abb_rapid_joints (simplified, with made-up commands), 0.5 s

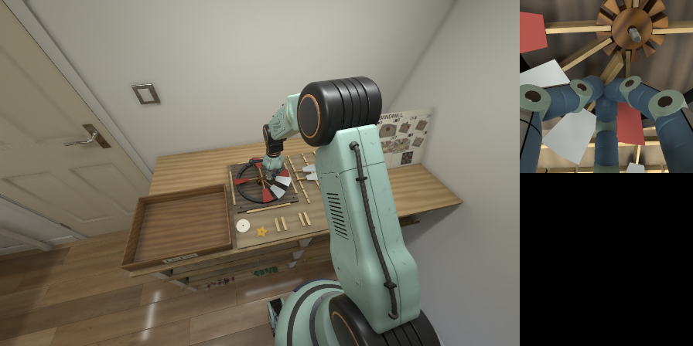R joints -4 39 94 -1 41 36, 541 31 922, 1 -1 -100, 85 -52 2, 0, tips 0 -11 145, 5 3 146, -5 3 146. Torso joints 313. Base. Head -12 50. Camera 45 194 1562, 63 -13 -77, -21 -98 0
MoveAbsJ [-3.6,39.4,93.5,-1.4,41.5,36.1], v10, fine, tool0;
g_MoveTo 0.0;
Set_thumb [0.0,-10.7,145.2];
Set_index [4.7,3.1,146.2];
Set_middle [-5.2,3.1,145.5];
Set_torso [313.4];
Set_base [0.0,0.0,0.0];
Set_head [-12.0,50.0];

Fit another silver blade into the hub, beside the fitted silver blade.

MoveAbsJ [-3.6,40.6,93.6,-1.8,39.8,36.0], v30, fine, tool0;
g_MoveTo 29.9;
Set_thumb [0.0,11.9,130.3];
Set_index [-25.5,-14.5,118.1];
Set_middle [23.8,-13.8,119.5];
Set_base [-0.2,-0.1,0.0];
